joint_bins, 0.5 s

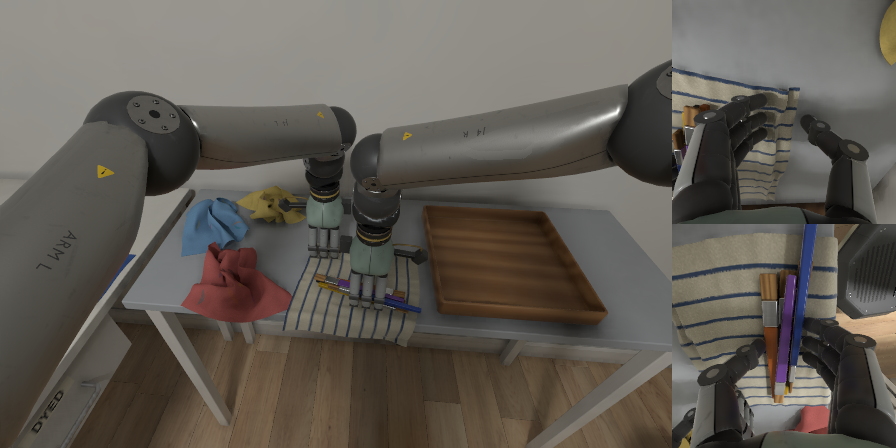R joints 112 5 -123 87 -60 23 -3, 555 -21 22, 0 -1 -100, -100 9 0, 42, tips 0 -31 145, 23 29 147, 0 29 147, -23 29 147. L joints 104 2 -127 56 -65 29 -34, 679 77 20, 6 0 -100, 100 -1 6, 38, tips 0 29 145, 23 -27 147, 0 -27 147, -23 -27 147. Torso joints 615. Base. Camera 140 7 550, 75 7 -66, 9 -100 0

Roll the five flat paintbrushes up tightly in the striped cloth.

162 102 71 140 202 155 168 84 128 128 128 128 128 128 128 128 128 128 128 128 128 128 129 129 128 128 128 80 128 128 128 128 129 128 128 128 128 128 128 128 128 128 128 128
